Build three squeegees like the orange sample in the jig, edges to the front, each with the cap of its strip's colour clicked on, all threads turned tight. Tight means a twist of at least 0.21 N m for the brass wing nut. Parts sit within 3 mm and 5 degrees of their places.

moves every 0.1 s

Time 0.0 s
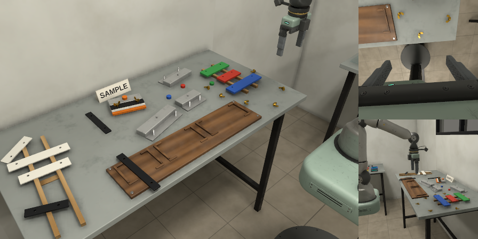C538 R599629519500600500576500565110e640539444

hold
B500500503
B500500512
B500500525
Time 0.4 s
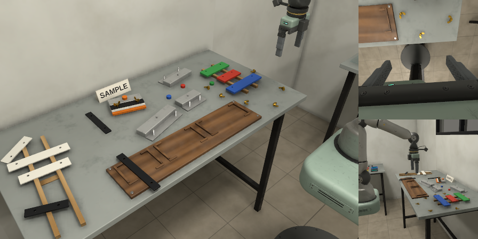C538 R597629517500600500575500567110e640539444

B500500537
B500500548
B500500557
B500500564
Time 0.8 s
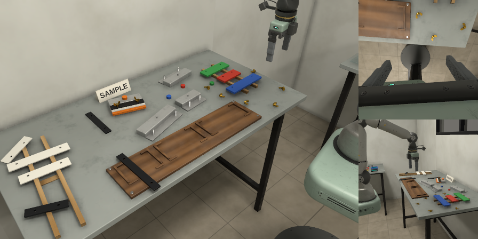C538 R584629508500600500563500578110e638539442

B500500569
B500500573
B500500575
B500500575
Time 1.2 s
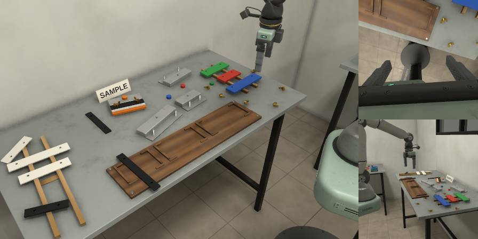C538 R569629493500600500547500588110e635539439

B500500572
B500500567
B500500560
B500500552
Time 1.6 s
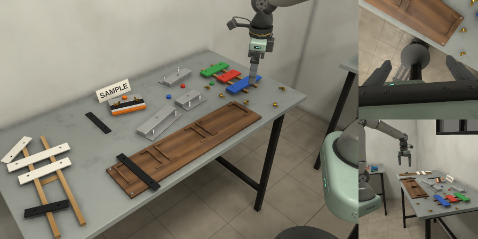C538 R557629473500600500525500597110e633539435

B500500542
B500500532
B500500520
hold
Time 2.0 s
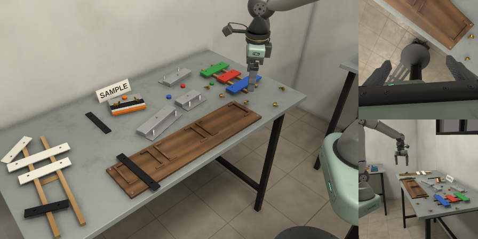C538 R553629464500600500517500599110e633539434

hold
hold
hold
hold
R495503502500498500500
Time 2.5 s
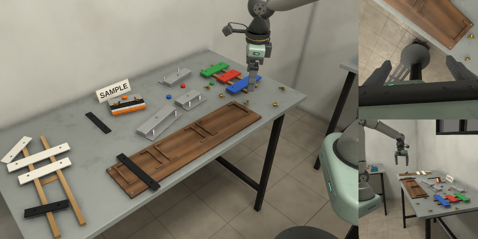C538 R554629465500600500517500599110e633539434

R488507505500495500500
R476514509500490500500
R466520512500485500460
R456525516500481500460
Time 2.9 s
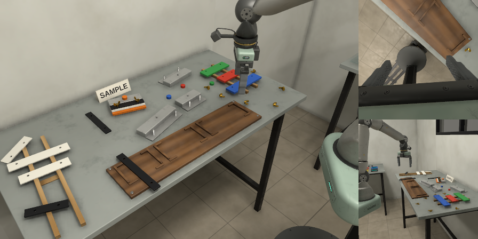C538 R544634468501600500502500600105e622541440

R450528519500479500460
R448529520500478501500
R448530520501478501500
R448530520501478501500
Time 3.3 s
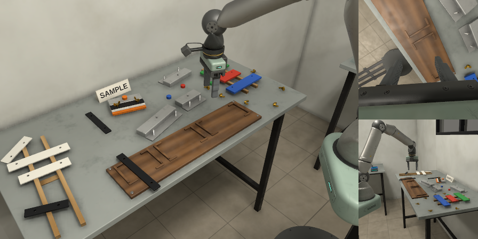C538 R521647477501600500470500595065e600551452

R446530520500477501500
R447529520500477501500
R448529520500478501500
R449529519501478501500
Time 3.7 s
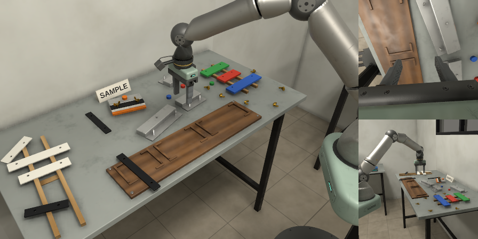C538 R498660486501600499439501579065e579569463

R452527518501479501500
R459523515500483501500
R468518512500487500500
R478511508501491500500
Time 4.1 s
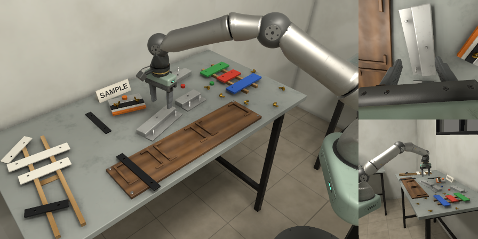C538 R480671493501600499420501560065e564591468

R486506505501494501500
R494502503
hold
R500500500
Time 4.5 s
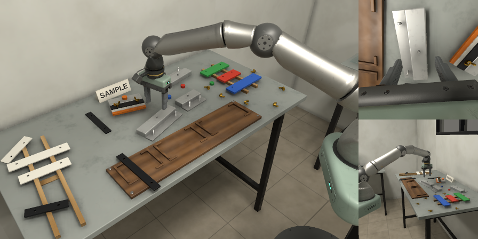C538 R476673494500600500417500556065e562597469

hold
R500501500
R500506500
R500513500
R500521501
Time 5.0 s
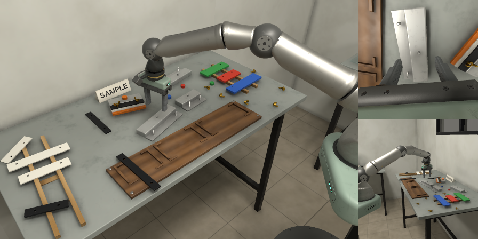C538 R476676494500600500417500556065e561598469

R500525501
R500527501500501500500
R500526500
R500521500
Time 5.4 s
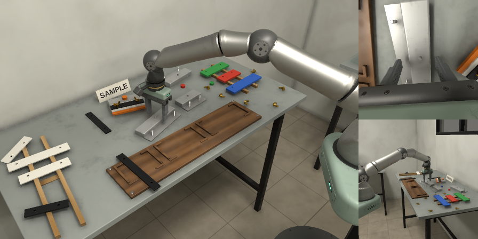C538 R476687494500600500417500557065e560602470

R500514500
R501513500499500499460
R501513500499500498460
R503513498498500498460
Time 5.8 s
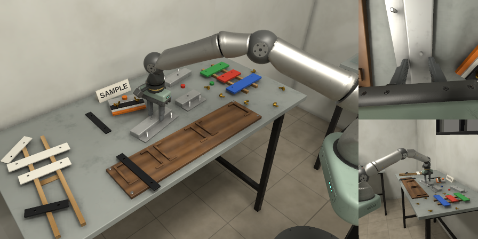C538 R475688495498600501418498557030e560602470

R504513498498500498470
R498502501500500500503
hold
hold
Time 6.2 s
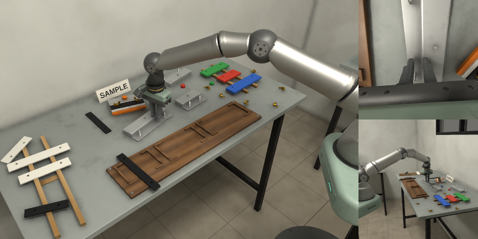C538 R475688495498600502418497557020e560602470

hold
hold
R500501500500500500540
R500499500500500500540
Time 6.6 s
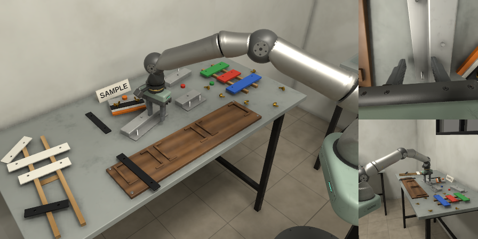C538 R476688495498600502418497557059e560602470

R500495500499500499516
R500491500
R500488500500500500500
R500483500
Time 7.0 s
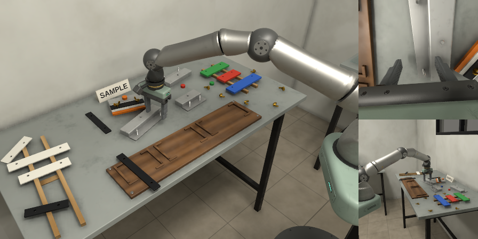C538 R476683495498600501418498557065e560601469

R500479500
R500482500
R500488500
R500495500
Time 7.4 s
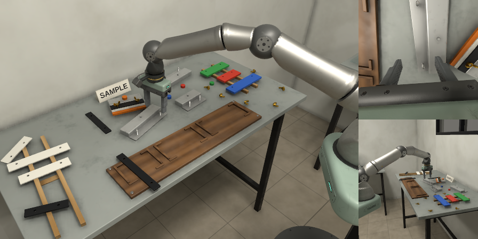C538 R476677495498600501418498557065e561598469

hold
hold
R498500499499504501500
R495500498499509501500
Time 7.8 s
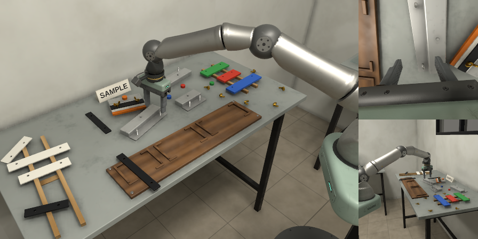C538 R475676494497600500420498560065e561598469

R491500498498517502500
R487501496496524503460
R484500496495529504460
R482501496496532505460
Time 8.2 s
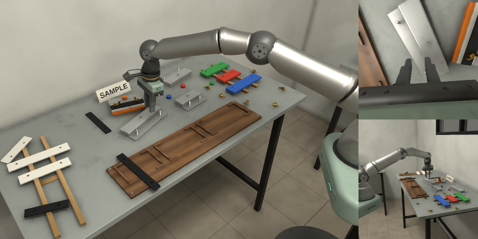C538 R469677493492600497449499586024e559602468

R482501496497533506474
R482500497497534507500
R482499497498534507500
R482500498499532507500
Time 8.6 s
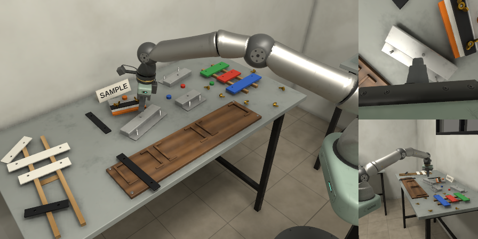C538 R461677491481598500499499600000e557603465

R484500498500528506500
R488500499500523505500
R492500499500516504500
R495500500500509502500
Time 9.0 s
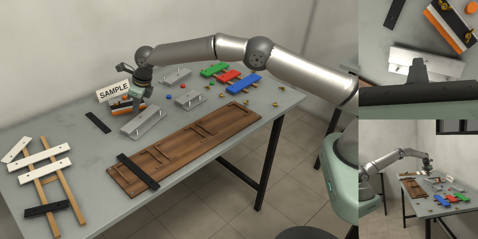C538 R456677491476597507529500596000e555603461

R498500500500504501500
hold
hold
hold
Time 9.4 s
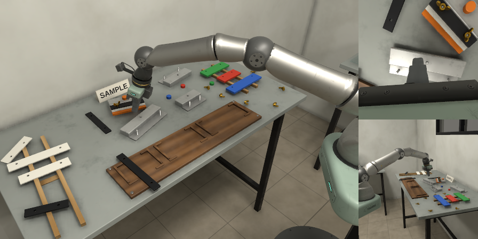C538 R456677491475597508531501595000e555603460

R500506500
R500513501
R500520501
R500522500
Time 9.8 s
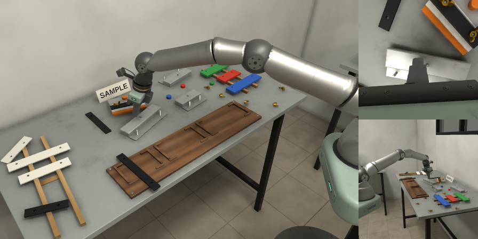C538 R456683491475597507531501595000e555605460

R500518500
R500512500
R500505500
hold
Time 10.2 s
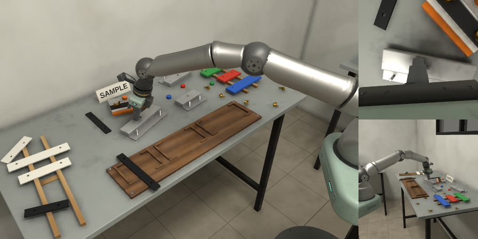C538 R456687491475597508531501595000e554608461

R502503497
R505503492
R509503486500500499500
R511503483
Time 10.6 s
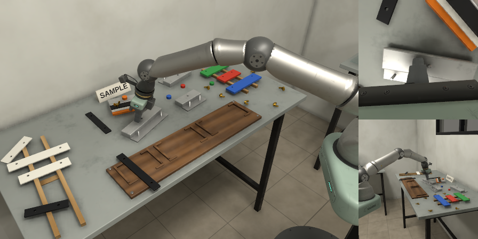C538 R458687487475597508531500595000e555603459

R510503485
R507503490
hold
R501503497
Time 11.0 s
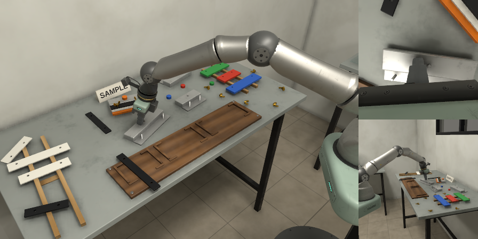C538 R460687484475597508531500595000e556598457

hold
hold
R501495498500499500500
R501488499500496499540
R500482501500487499540
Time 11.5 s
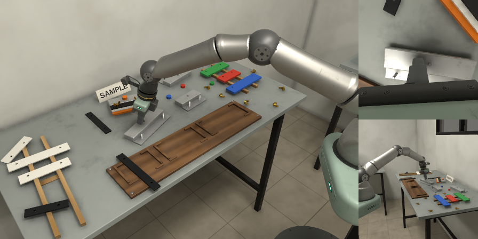C538 R461686484475597508530500595000e557597457

R501482503499476499540
R503485504499469498528
R504489504500465498500
R504492504501463498500
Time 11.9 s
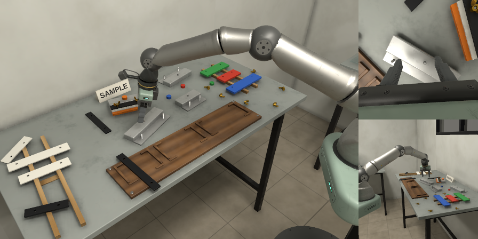C538 R462678485477597496485500599065e560597464

R504492505501463498500
R504492504500464498500
R504492505501464499500
R504493505501468499500
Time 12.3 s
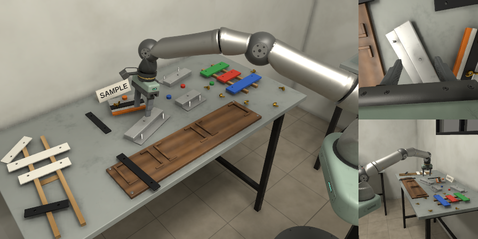C538 R464674487484598486434500575065e559604470

R503494504501474499500
R502496502501481499500
R502498501501489499500
R501499500500495500500
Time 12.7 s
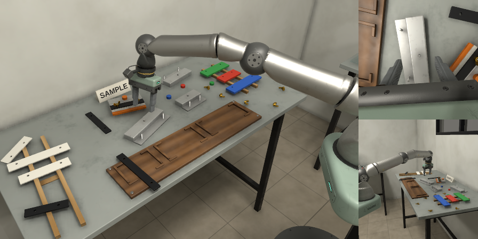C538 R465672489490598484415500552065e556612469

R500500500
hold
hold
hold
hold
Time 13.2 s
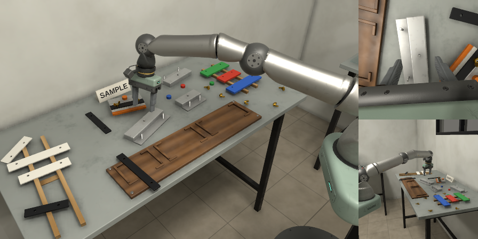C538 R465672489490598483414500551065e556612469

R500507500
R500514500
R500521501
R500525501
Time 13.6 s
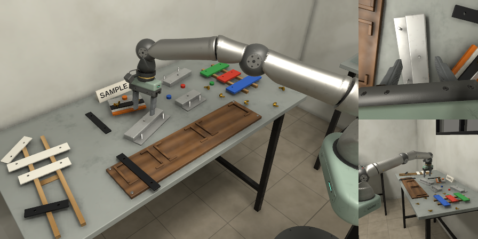C538 R465678489490598483414500551065e556614470

R500527500
R500526500
R500521501
R499514501
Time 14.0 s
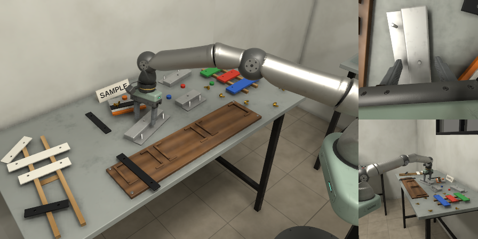C538 R465689489490598483414500551065e556618471

R500507500
hold
hold
R500500500500500500460
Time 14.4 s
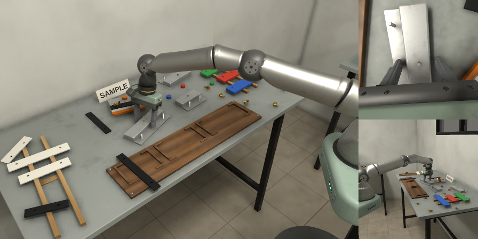C538 R465690489490598483414500551065e556618471

R500500500500500500460
R500500500500500500460
R500500500500500500490
R500500500500500500490
R500500500500500500490
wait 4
R500492500
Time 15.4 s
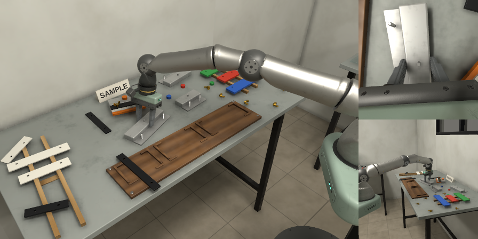C538 R465690489490598483414500551047e556618471

R503485501
R515481503500502500500
R528481504500504500500
R541484506500505500500
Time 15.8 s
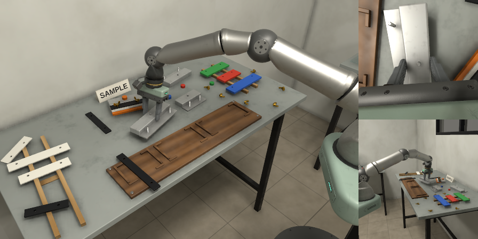C538 R473683490489598484416500555047e561604474

R551491507500506500500
R558494508500507499500
R562494507499508499500
R563495508499508499500
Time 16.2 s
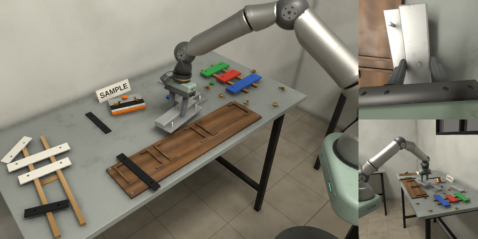C538 R499680494487598486423499564047e579579479

R564496509500508499500
R563495508500507499500
R562495508499507499500
R557497508499507499500
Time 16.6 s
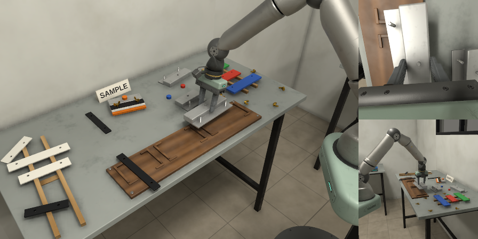C538 R527678498486598487431500573047e597564478

R547502506500506499500
R533506504500504500500
R517510502
R506510501
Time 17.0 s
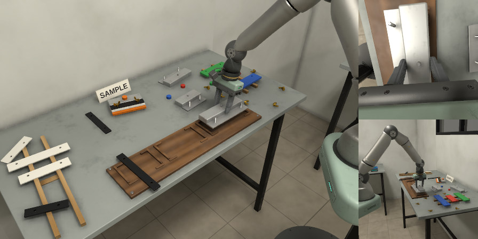C538 R539682499485598488435500576047e605559478

R501505500500500499500
hold
hold
hold
R500501500499500501500
